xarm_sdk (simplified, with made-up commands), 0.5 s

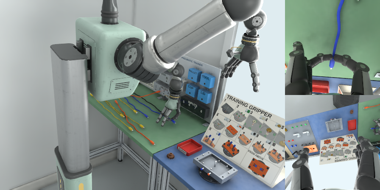R 479 -313 1336, 0 0 -100, 0 100 0, 126, tips 0 -75 145, 23 74 147, 0 74 147, -23 74 147. L 525 148 893, -7 -7 -100, 100 4 -7, 1, tips 0 12 128, 23 -86 142, 0 -7 131, -23 -80 144. Base. Camera -353 -964 1707, 47 78 -42, 87 -49 6
right.set_servo_cartesian([479.1, -312.9, 1336.3, 180.0, -0.2, 180.0])
right.set_gripper_position(850)
right.move_thumb(0.0, -75.3, 145.1)
right.move_index(23.0, 73.7, 146.7)
right.move_middle(0.0, 73.7, 146.7)
right.move_ring(-23.0, 73.7, 146.7)
left.set_servo_cartesian([524.8, 147.9, 892.8, -175.8, 3.6, 92.7])
left.set_gripper_position(9)
left.move_thumb(0.0, 12.0, 128.5)
left.move_index(23.0, -85.7, 142.1)
left.move_middle(0.0, -7.0, 130.9)
left.move_ring(-23.0, -80.5, 143.8)
base.move(0.0, 0.0, 0.0)

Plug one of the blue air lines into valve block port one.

right.set_servo_cartesian([478.6, -312.4, 1336.5, 180.0, -0.2, 180.0])
right.move_index(23.0, 73.6, 146.8)
right.move_middle(0.0, 73.6, 146.8)
left.set_servo_cartesian([537.6, 229.2, 924.8, -176.1, 3.8, 99.5])
left.set_gripper_position(0)
left.move_thumb(0.0, 4.0, 124.5)
left.move_index(23.0, -89.1, 139.9)
left.move_middle(0.0, 5.1, 123.1)
left.move_ring(-23.0, -77.7, 144.7)
base.move(0.1, 0.0, 0.0)
